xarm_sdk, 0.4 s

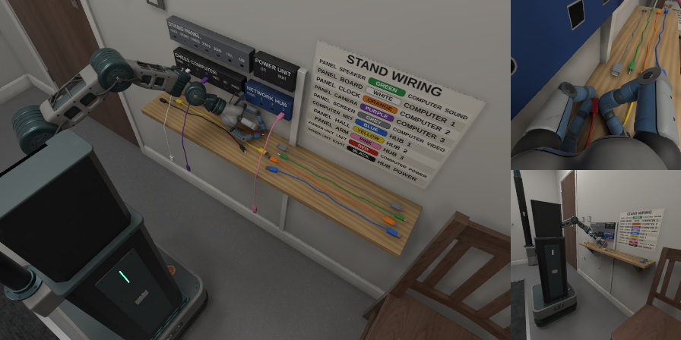R -198 -652 797, -74 -39 -54, 1 80 -60, 12, tips 0 -13 158, 21 0 124, 0 18 155, -21 0 158. Base. Camera -701 50 1693, 36 -49 -80, -80 -60 0
arm.set_servo_cartesian([-197.8, -651.6, 796.6, -132.2, -36.3, 145.9])
arm.set_gripper_position(64)
arm.move_thumb(0.0, -13.5, 157.6)
arm.move_index(20.7, 0.0, 124.4)
arm.move_middle(0.0, 17.6, 155.0)
arm.move_ring(-20.7, 0.0, 157.9)
base.move(0.0, 0.0, 0.0)

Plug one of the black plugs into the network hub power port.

arm.set_servo_cartesian([-198.8, -651.1, 798.0, -132.3, -36.4, 145.9])
arm.set_gripper_position(40)
arm.move_thumb(0.0, -13.8, 157.4)
arm.move_index(20.8, 0.0, 124.5)
arm.move_middle(0.0, 13.6, 153.2)
arm.move_ring(-22.2, 1.0, 158.7)
base.move(0.2, 0.0, 0.0)
